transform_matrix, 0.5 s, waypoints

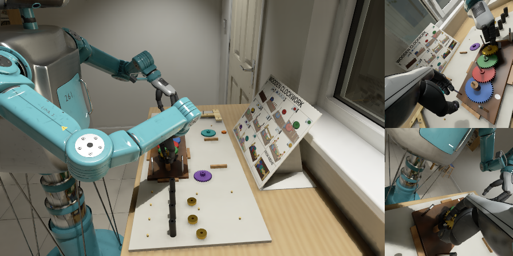R 439 -109 76, 0 -1 -100, -47 88 -1, 17, tips 15 25 124, 16 69 125, 7 44 73. L 436 152 135, 0 0 -100, -91 42 0, 25, tips 16 -27 124, 24 -67 125, 7 -67 124. Base. Camera 480 -863 564, 5 89 -45, 100 -6 -1
right matrix: -0.880 -0.474 0.004 0.439 -0.474 0.880 -0.005 -0.109 -0.001 -0.007 -1.000 0.076; gripper: 0.017; thumb: 0.015 0.025 0.124; index: 0.016 0.069 0.125; middle: 0.007 0.044 0.073
left matrix: -0.418 -0.908 -0.002 0.436 -0.908 0.418 0.001 0.152 0.000 0.002 -1.000 0.135; gripper: 0.025; thumb: 0.016 -0.027 0.124; index: 0.024 -0.067 0.125; middle: 0.007 -0.067 0.124
base: 0.000 0.000 0.000

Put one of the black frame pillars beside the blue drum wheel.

right matrix: -0.939 -0.344 -0.002 0.442 -0.344 0.939 -0.002 -0.139 0.003 -0.001 -1.000 0.108; thumb: 0.016 0.024 0.124; middle: 0.007 0.044 0.074
left matrix: -0.553 -0.833 -0.004 0.443 -0.833 0.553 0.001 0.037 0.002 0.004 -1.000 0.142; gripper: 0.031; thumb: 0.016 -0.024 0.124; index: 0.024 -0.069 0.126; middle: 0.007 -0.070 0.125
